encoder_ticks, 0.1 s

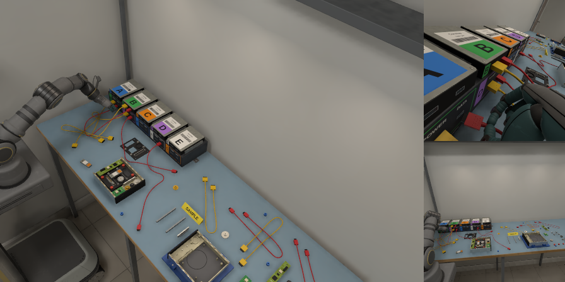R joints -5 62 37 71 98 -75 -21, 612 133 35, 44 5 -90, 7 -100 -2, 0, tips 15 29 91, 17 40 92, 6 37 55. Torso joints 564. Base. Camera -26 -1078 1203, 54 45 -72, 71 -70 10
1996,2752,2472,2853,3160,1194,1807,0,15,29,91,17,40,92,6,37,55,564,0,0,2048

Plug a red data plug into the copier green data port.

1992,2758,2472,2839,3160,1192,1800,0,15,34,89,17,36,89,6,37,55,564,0,0,2048
